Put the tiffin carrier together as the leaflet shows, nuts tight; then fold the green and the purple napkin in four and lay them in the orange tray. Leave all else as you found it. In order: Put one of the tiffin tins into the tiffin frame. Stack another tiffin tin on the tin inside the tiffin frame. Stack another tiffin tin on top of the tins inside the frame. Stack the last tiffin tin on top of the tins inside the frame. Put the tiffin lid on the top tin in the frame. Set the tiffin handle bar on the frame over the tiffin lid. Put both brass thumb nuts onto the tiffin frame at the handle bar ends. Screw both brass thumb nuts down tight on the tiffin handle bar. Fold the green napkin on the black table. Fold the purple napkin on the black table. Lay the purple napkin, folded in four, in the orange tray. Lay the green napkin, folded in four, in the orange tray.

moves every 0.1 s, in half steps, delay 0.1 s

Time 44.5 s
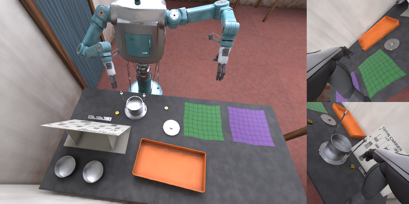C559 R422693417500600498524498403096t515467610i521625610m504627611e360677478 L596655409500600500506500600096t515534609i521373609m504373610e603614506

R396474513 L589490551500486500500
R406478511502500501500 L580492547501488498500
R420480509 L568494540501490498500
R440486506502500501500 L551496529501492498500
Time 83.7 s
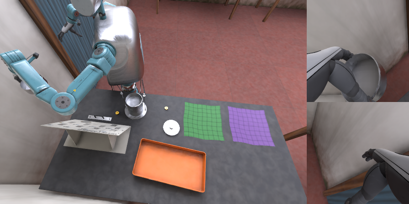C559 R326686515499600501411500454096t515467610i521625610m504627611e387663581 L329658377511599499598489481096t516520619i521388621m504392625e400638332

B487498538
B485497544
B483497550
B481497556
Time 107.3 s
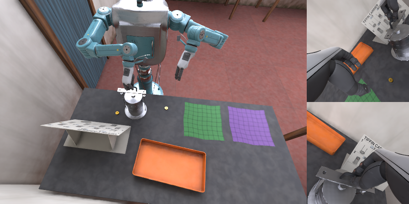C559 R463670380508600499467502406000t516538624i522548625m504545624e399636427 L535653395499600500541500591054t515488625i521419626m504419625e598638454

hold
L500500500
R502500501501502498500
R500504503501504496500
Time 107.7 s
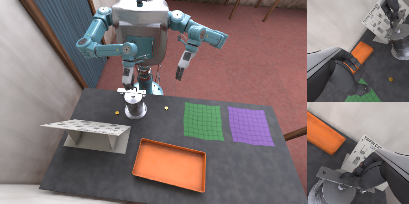C559 R463670380509600499466502406000t516538624i522548625m504545624e399636427 L535653395500600500541500591054t515488625i521419626m504419625e598638454

R499508502501504496500
R499510502499506494500
R499508502499506494500
R499506502501504496500
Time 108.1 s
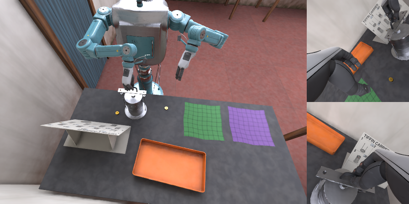C559 R464672381513599499463503407000t516538624i522548625m504545624e398638428 L535653395500600500541500591054t515488625i521419626m504419625e598638454

R499508502501504496500
R499514502
R500518500
R500518500t500510497
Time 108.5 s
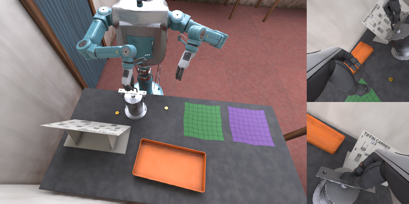C559 R463674381515599499461505408000t516539624i522548625m504545624e398640428 L535653395500600500541500591054t515488625i521419626m504419625e598638454

R500518500
R500518500i498495497m500502499
R500516500i498496498
R500514500i499496498
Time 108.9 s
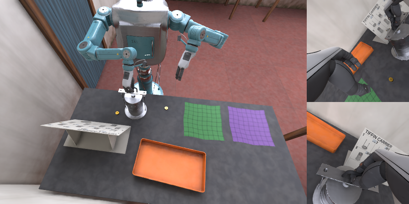C559 R463678381515599499461505408000t514539624i521547625m504547624e398642428 L535653395500600500541500591054t515488625i521419626m504419625e598638454

R500510500i499492497m500497500
hold
hold
Ri500493497
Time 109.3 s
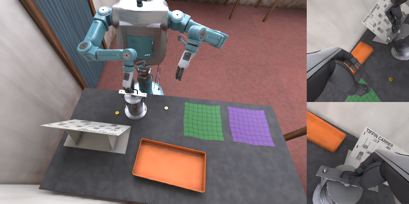C559 R463680381515599499461505408000t514539624i520547624m504546624e398643429 L535653395500600500541500591054t515488625i521419626m504419625e598638454

hold
Rt501505499i500496499m500499500 L498512499t500501500i500499500m500499500
Rt499500500i499501500m500501500 L495532496
R500498500t500499500 L490554493
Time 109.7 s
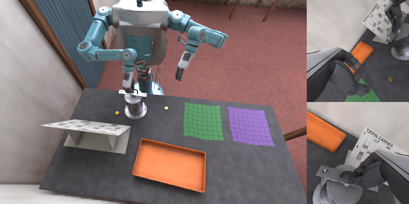C559 R463680381515599499461505408000t514538624i521548625m504546625e398643429 L535656394500600500541500591055t515488625i521418626m504418625e599639454

Rt500498500i500501500m500502500 L486572489500502500500
R500498500t500498500i500502500m500503500 L483586487e498522503
Rt500497500i500502500m500503500 L481596485498502499500
R500492500t501492500i499511500m500513500 L481600485498502499500
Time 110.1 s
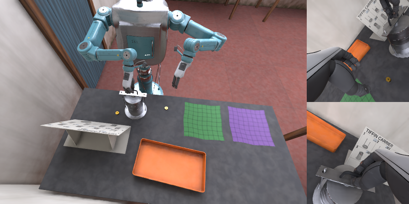C559 R463679381515599499461505408000t514536624i520550625m504549624e398643429 L531673391500600500542500591055t515488625i521418626m504418625e598644455

R500482500t501487500i500517501m500517501 L481600485500504500500
R496468499t501483500i500520501m500521501 L481600485
R488456499500498500500t500484500i501517500m500517500e490470500 L481600485
R467454497500492503500t500491500m500511500 L481600485499502502500
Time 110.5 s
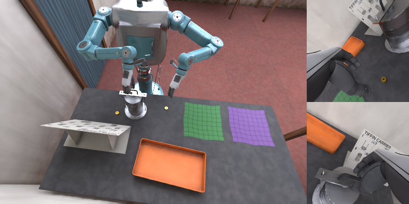C559 R462673381515599499462505408037t515519624i520571626m504571625e397639428 L527695388500600501543499590055t515488625i521418626m504418625e595653454

R440460496499486504500t500498500 L481600485
R414468497499482504500 L481600488498502499500
R400468496499478504500 L481594488498502499500
R395476495499476504500 L486586489
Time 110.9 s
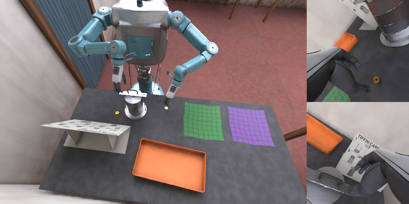C559 R449666380512599499472503404045t515517624i521576625m504576625e387636431 L524714385500600500545499589055t515488625i521418626m504418625e591660454

R395488492501474506500 L492574494
R409518490500472507500e428508551 L497560498
R430556489498470506500e445522546 L498544499
R459588488498474506500e466536534 L498528499
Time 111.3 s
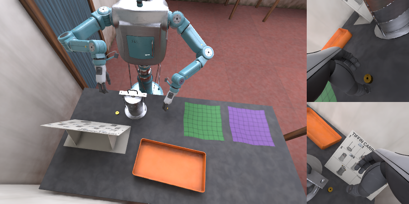C559 R426669378507600501494501400044t515517624i521576625m504576625e366638443 L522730384500600500545500589055t515488625i521418626m504418625e586669454

R487604487498480506500e488544519
R507608488499482504500e502546507
R515610491500484503500e510548503
R515610491500486503500e514546501
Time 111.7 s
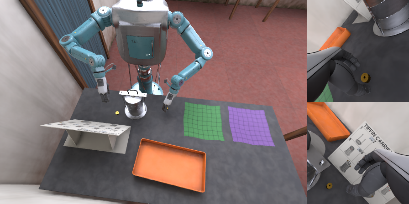C559 R426692375503600501508501400044t515517624i521576625m504576625e365648446 L522731384500600500545500589055t515488625i521418626m504418625e586669454

R515608491498486503500
R515606491498486503500
R513604490498486503500
R512596491499488502500
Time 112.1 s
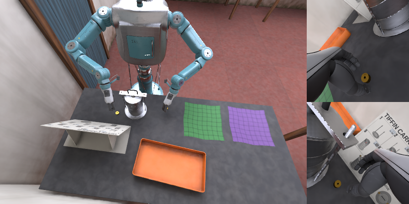C559 R429715373501600500519500402044t515517624i521576625m504576625e370658446 L522731384500600500545500589055t515488625i521418626m504418625e586669454

R506582495499492502500
R504566498499496502500
R501550498e513516500
R500532500
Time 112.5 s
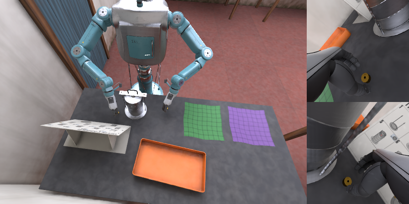C559 R430730372500600500523500403044t515517624i521576625m504576625e374664446 L522731384500600500545500589055t515488625i521418626m504418625e586669454

R500512500500500500500
hold
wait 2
L502502501
R505500504 L505502506 B502499499
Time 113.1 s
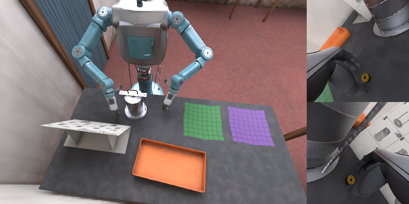C559 R430731372500600500523500403044t515517624i521576625m504576625e374664446 L522731384500600500545500589055t515488625i521418626m504418625e586669454

R511500509500498500500 L510500513 B505499497
R517502513 L515500519500498500500 B509498495
R519502517500498500500 L519500525 B511497494
R521500519500498500500 L519500527500498500500 B512497493
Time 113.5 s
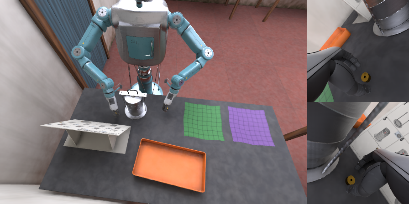C559 R430731372500600500523500403044t515517624i521576625m504576625e372665445 L523731384500600500545500589055t515488625i521418626m504418625e588668453

R519498517500498500500 L519498525500498500500 B511497493
R517500513500496500500 L517500521 B508497495
R511500509 L510500513500498500500 B505498497
hold
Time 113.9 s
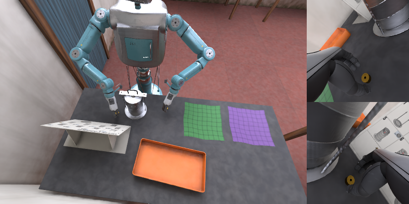C559 R430731372500600500523500403044t515517624i521576625m504576625e370666443 L522731384500600500546500589055t515488625i521418626m504418625e588667451

hold
R500502500t500502500 L500502500m500501500
R500512500t500506500i500496500m500495500 L500512500t501496500i500504500m500505500
R501524498t500506500 L501524498
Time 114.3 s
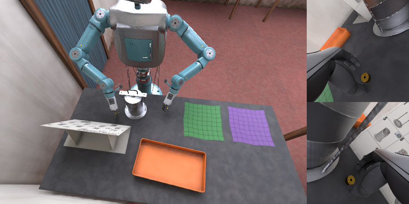C559 R430732372500600500523500403043t515518624i521576625m504576625e371666443 L522732384500600500545500589055t515488625i521418626m504419625e588667451

R501528498t500505500i500496500m500495500 L501528498502500501500t500495500i500505500m500505500
R500526500t500504500i500496500m500495500 L500526500t500496500i500506500m500505500
R500516500t500504500i500496500m500495500 L500516500t500496499i500506499m500505500
Rt500504500i500496500m500495500 L500506500t500495500i500507500m500505500
